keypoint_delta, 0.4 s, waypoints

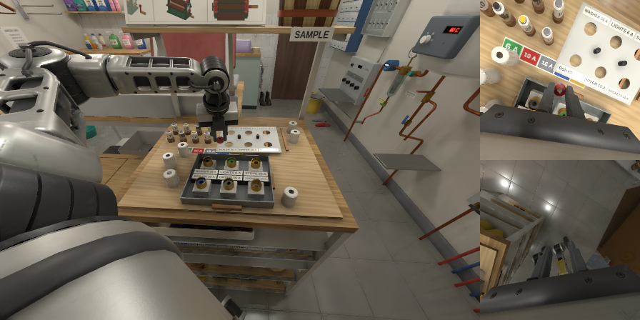R 441 252 36, 0 100 0, 62 0 -78, 32. L -67 295 451, -4 96 27, 99 0 15, 22. Base. Head 38 41. Camera 397, 0 66 75, 100 0 0

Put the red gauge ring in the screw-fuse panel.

R500500500 L580500384480500496522501502 B500500500
